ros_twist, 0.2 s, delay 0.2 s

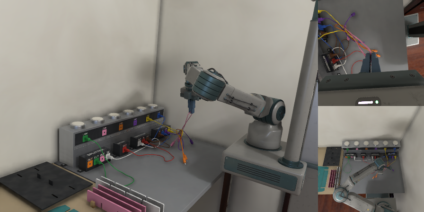R 428 8 259, -2 -19 -98, -99 12 -1, 2. Camera -154 1229 573, 53 -82 -22, -83 -55 8

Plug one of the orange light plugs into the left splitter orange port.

twist: {linear: {x: -0.037, y: 0.110, z: 0.056}, angular: {x: 0.00, y: 0.00, z: 0.00}}
gripper: {position: 0.000}
